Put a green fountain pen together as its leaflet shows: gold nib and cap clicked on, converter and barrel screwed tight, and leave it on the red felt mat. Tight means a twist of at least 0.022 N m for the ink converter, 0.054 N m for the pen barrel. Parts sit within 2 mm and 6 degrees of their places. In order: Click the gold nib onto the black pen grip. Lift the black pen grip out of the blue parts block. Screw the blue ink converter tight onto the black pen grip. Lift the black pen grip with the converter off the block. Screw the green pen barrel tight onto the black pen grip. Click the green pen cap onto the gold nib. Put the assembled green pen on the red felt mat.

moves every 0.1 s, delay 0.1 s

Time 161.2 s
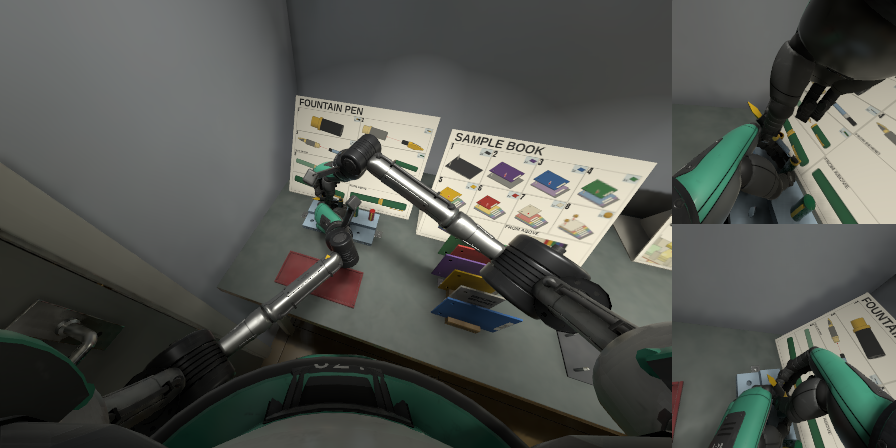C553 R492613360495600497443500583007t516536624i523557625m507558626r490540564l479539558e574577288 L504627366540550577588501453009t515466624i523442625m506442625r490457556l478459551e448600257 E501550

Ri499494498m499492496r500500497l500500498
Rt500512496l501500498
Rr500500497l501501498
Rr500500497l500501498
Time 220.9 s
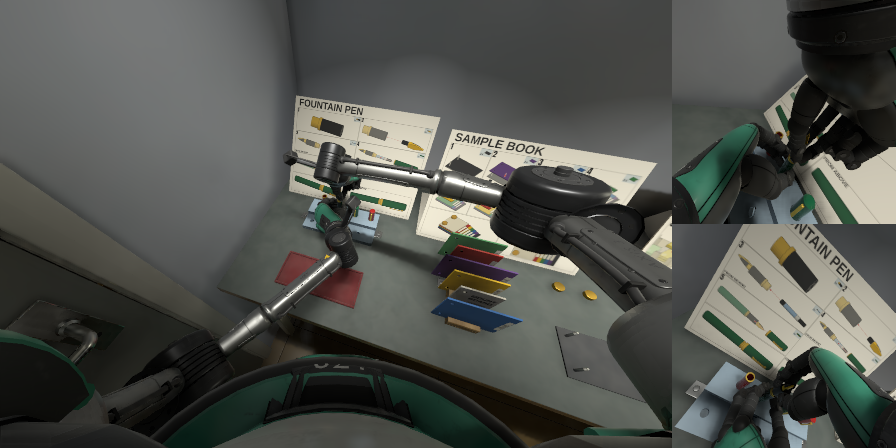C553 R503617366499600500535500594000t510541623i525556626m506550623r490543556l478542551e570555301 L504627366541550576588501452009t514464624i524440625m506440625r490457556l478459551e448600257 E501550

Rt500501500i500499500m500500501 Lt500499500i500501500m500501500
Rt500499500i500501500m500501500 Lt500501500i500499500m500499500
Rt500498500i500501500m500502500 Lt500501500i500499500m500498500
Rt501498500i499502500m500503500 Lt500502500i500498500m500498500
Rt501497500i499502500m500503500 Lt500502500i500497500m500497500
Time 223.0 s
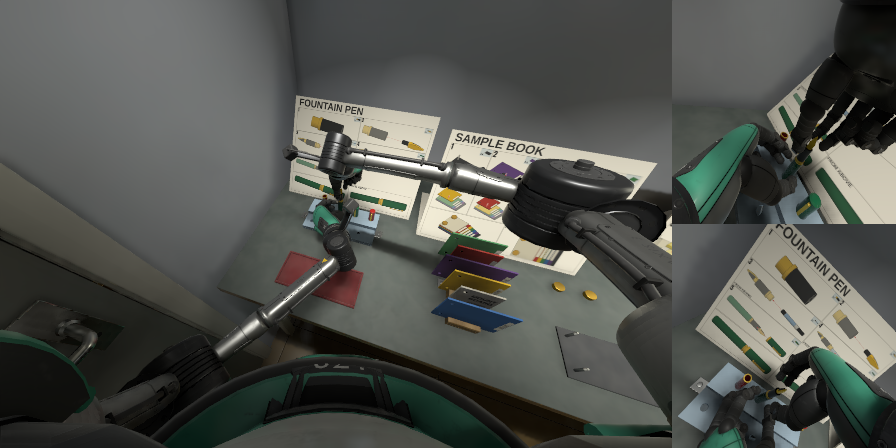C553 R503608366499600500514500599030t515524624i524569625m506569625r490540566l478539559e577551301 L502627363541549577588500453024t515473624i524434626m506434625r490460566l478461560e446601254 E501550

R529490492499461501500e554487482 L493495478503496498500
R531507491499463501500 L493494477503495498500
R524523492500469501500 L493494479503495498500
R513538495500478500500 L495495483503496499500
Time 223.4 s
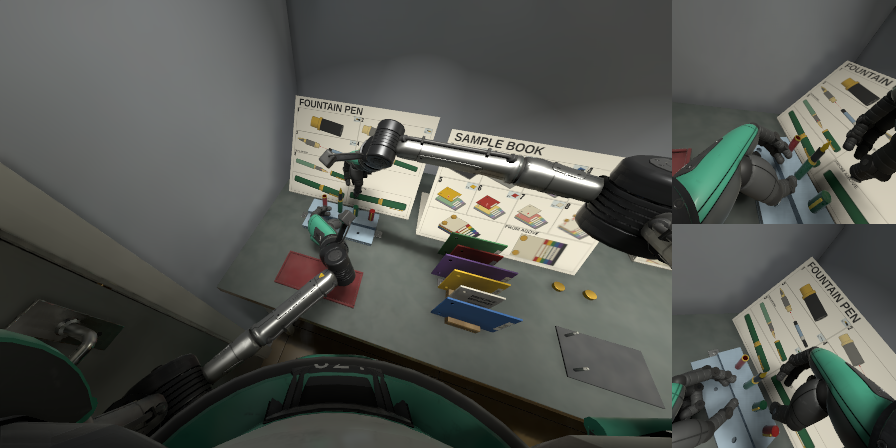C553 R514608363499600500465499593030t515524624i524569625m506569625r490540566l478539559e595548294 L499624354537545581591500458024t515473624i524434626m506434625r490460566l478461560e443603247 E501550

R504545499500487500500 L496497489e495500494
R500542500 L498499495501499500500
R500533500 L498500498
R500522500
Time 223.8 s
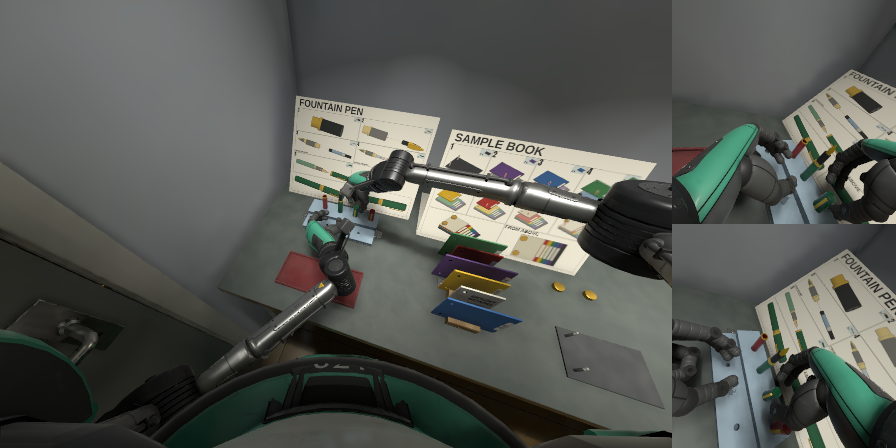C553 R515625362499600500454500589030t515524624i524569625m506569625r490540566l478539559e594555292 L498624351535544583592500460024t515473624i524434626m506434625r490460566l478461560e442603245 E501550

R500512500500500500500
R500505500
hold
R500500500
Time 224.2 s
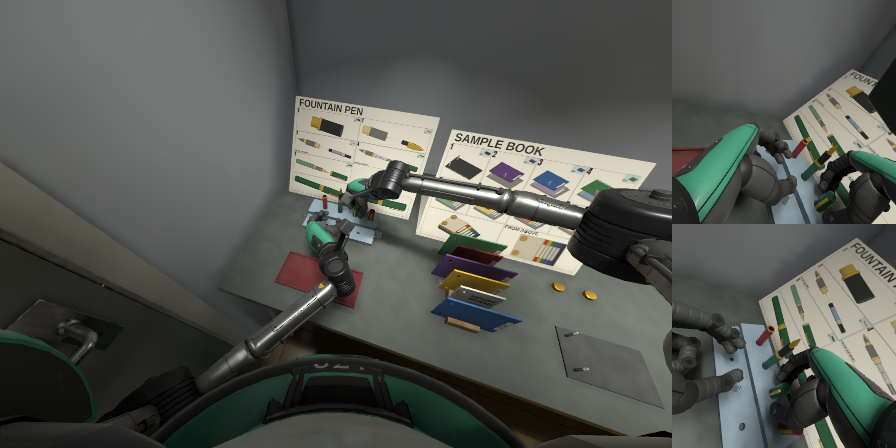C553 R515628363499600500454500589030t515524624i524569625m506569625r490540566l478539559e593556292 L498624351535544583592500460024t515473624i524434626m506434625r490460566l478461560e442603245 E501550

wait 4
Rt500505500i500496500m500495500
R499500500
Rt500505500i500496500m500495500
Rt500504500i500496500m500495500
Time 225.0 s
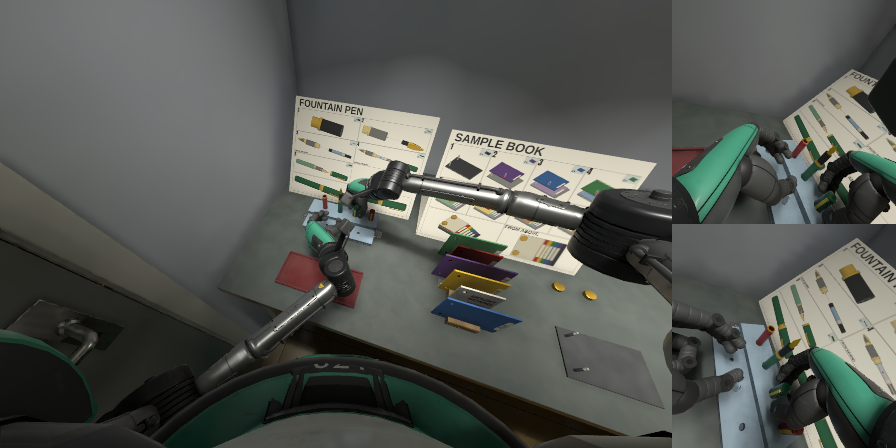C553 R515628363499600500454500589022t515528624i524566625m506565625r490540566l478539559e593556292 L498624351535544583592500460024t515473624i524434626m506434625r490460566l478461560e442603245 E501550

Rt500504500i500496500m500495500
Rt500504500i500496500m500495500
Rt500504500i500496500m500495500
Rt500504500i500496500m500495500
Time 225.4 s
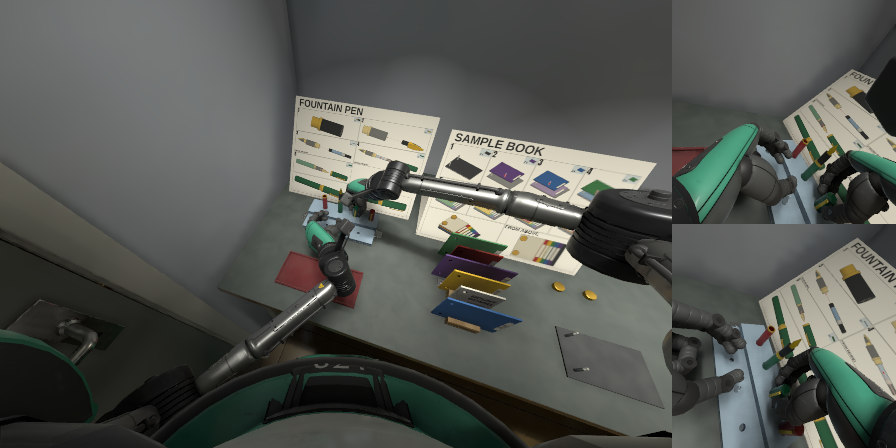C553 R515628363499600500454500589013t515532624i524561625m506560626r490540566l478539559e593556292 L498624351535544583592500460024t515473624i524434626m506434625r490460566l478461560e442603245 E501550

Rt500499500i500496500m500500499
Ri500495500
Ri499497500
Rt501512497i499498499m500494498r500500499
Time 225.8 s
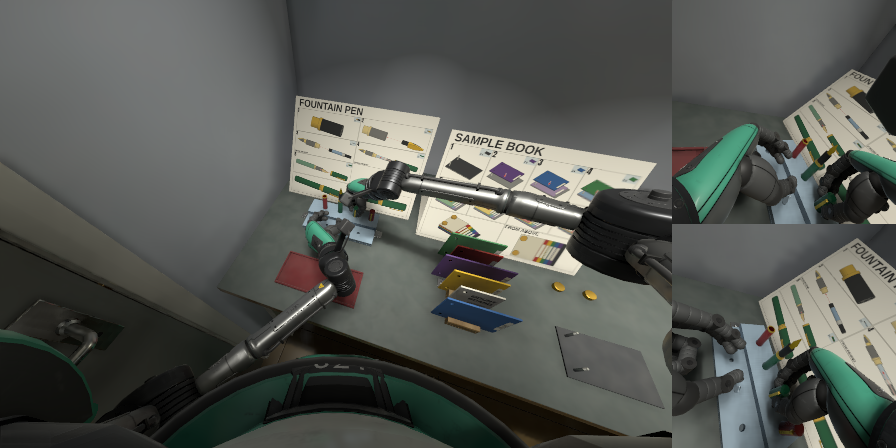C553 R515628363499600500454500589012t515531625i524557626m506559625r490540566l478539559e593556292 L498624351535544583592500460024t515473624i524434626m506434625r490460566l478461560e442603245 E501550

Rt502519494i498495497m500491497r500500497l501501498
Rt501514496i499497498m500493498l501501497
Rt501513496i499494498m500492497r500500497
R500497500t501516495i499492497m499490496r500500497l501501498
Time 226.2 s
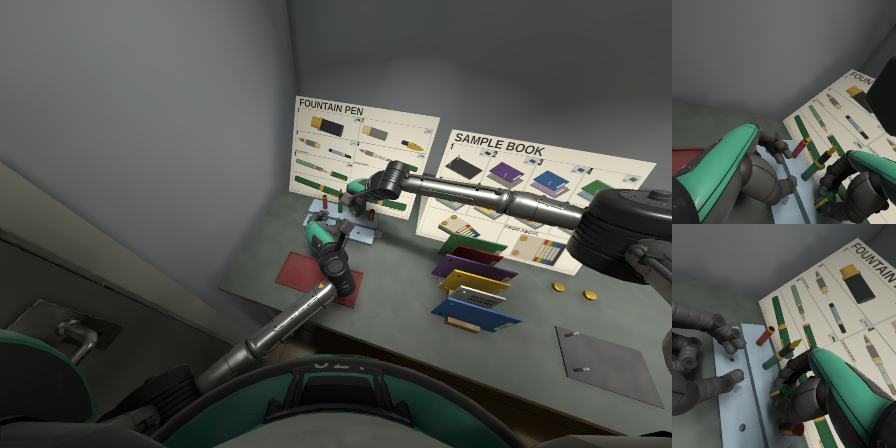C553 R515628363499600500454500589009t516535624i524558625m506559625r490540563l479540557e593556292 L498624351535544583592500460024t515473624i524434626m506434625r490460566l478461560e442603245 E501550

R500492500l501500498
R499483501i498493498r500500497l500500498 L501500500
R499475501l500500498e504487503 L501500501
R500465501r500501497l500500498e507482503
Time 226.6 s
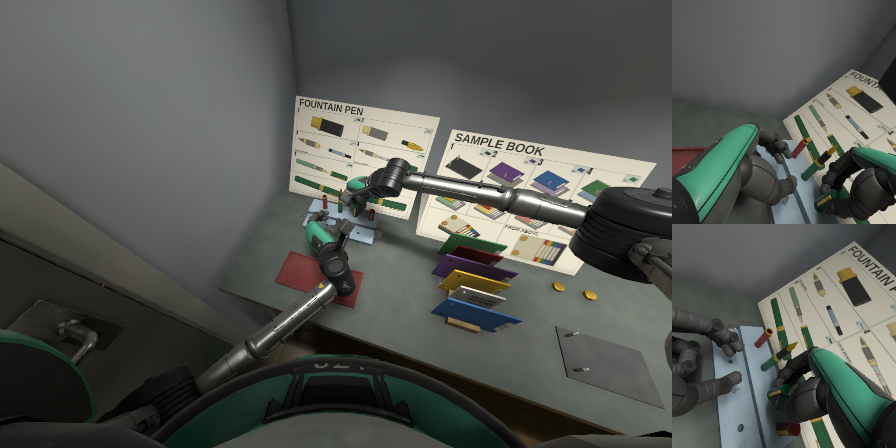C553 R515624363499600500454499589008t516535624i524558625m506558625r490540560l479540554e594554293 L498624351535544583592500460024t515473624i524434626m506434625r490460566l478461560e442603245 E501550

R500456500e508479502 L500500502
R500450500500505501500i499492497m500490496r500501498l500501498e506480502
R500451500500515500500t500518493i498491496m500489495r500501498 L501499501501499499500
R498457500499523500500t500521492i498490496m500488494 L501500501
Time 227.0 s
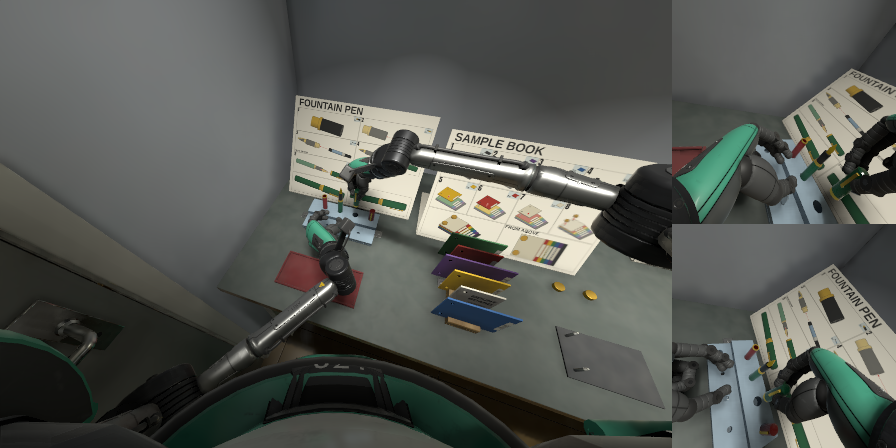C553 R515606363498600501458499591008t516535624i524557625m506558626r490541558l478540552e597546294 L498624352535544583592500460024t515473624i524434626m506434625r490460566l478461560e442603245 E501550

R494463501499527500500t500522491r500501499l500501499
R489474504500529500500m499487494r500501499 L502501509498502501500
R482486506500530499500t500522492 L506504522496505502500
R476496508500530499500e457498520 L509506530495507502500
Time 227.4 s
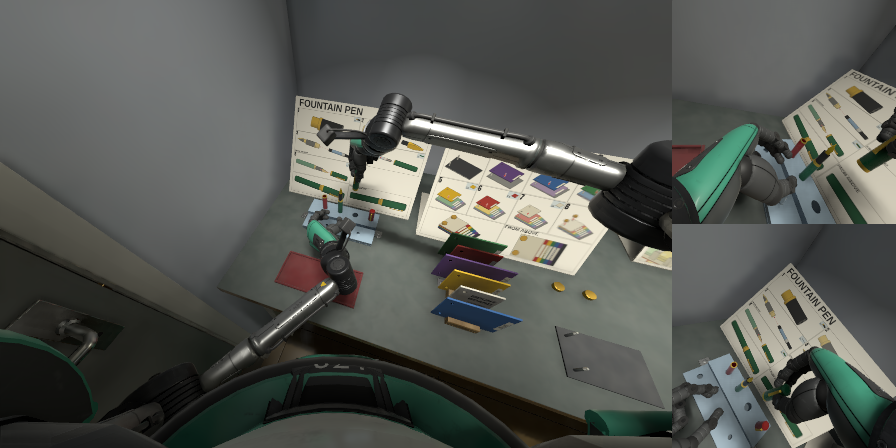C553 R512593364498600500494500600007t516535624i524557625m506558626r490542556l478542551e588543299 L499624354536545582592500460024t515473624i524434626m506434625r490460566l478461560e444603249 E501550

R474501509500530500500e453498518 L510506529496506502500
R479503507500524500500 L508504523497504501500
R488504503500515499500 L507502515
R497505500500508499500 L505501507
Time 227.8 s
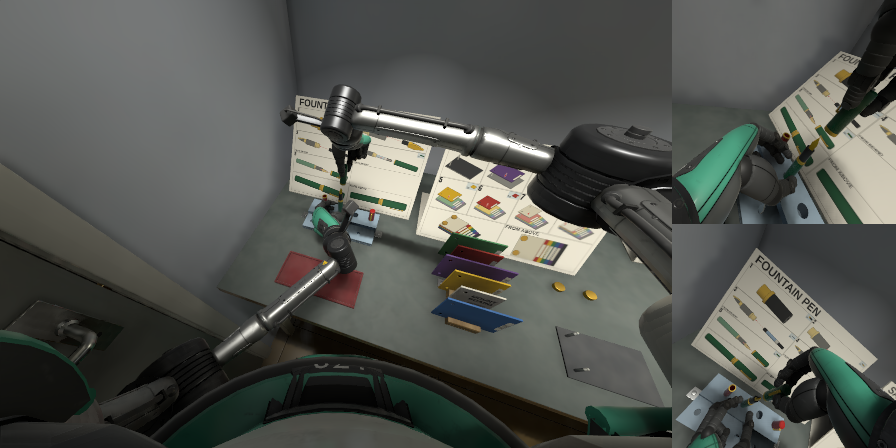C553 R503593367498600500531501595007t516535624i524557625m505558626r490542556l478542551e573543304 L503627365541549577588500453024t515473624i524434626m506434625r490460566l478461560e448601255 E501550

R500504499t499514495i499494498m500490495r499501500 L503500503
Rt498514495
hold
hold
